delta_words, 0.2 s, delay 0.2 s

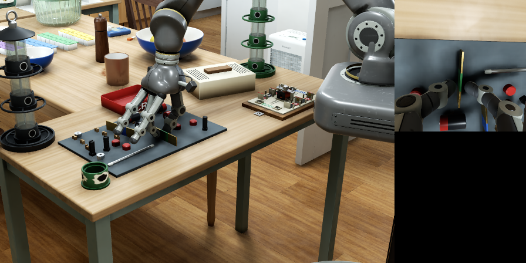R -90 606 1330, -9 99 -9, -71 -13 -69, 13, tips 0 -19 176, 30 114 166, 0 17 178, -30 118 163. Base. Camera 1403, 0 42 91, 100 -1 0

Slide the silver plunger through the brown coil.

R left 28 up 42 ccw 7 open 1t500499500i500510491m500501500r500506495 B500500500
